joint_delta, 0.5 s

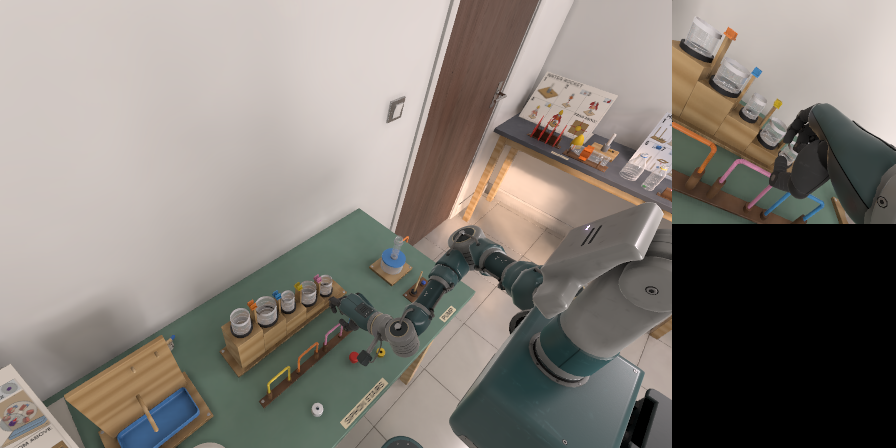R joints 58 36 -106 125 -19 -91 104, 467 -18 135, 50 3 -86, 86 -1 50, 10, tips 18 28 107, 18 63 108, 6 44 74, -10 40 66, -22 39 59. Torso joints 762. Base. Camera 138 408 1005, 47 -54 -69, -70 -71 8

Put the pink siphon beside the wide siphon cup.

R484504476489464495511498t500502500i499500500m500500501r500500500l500500499 T499 B500500500
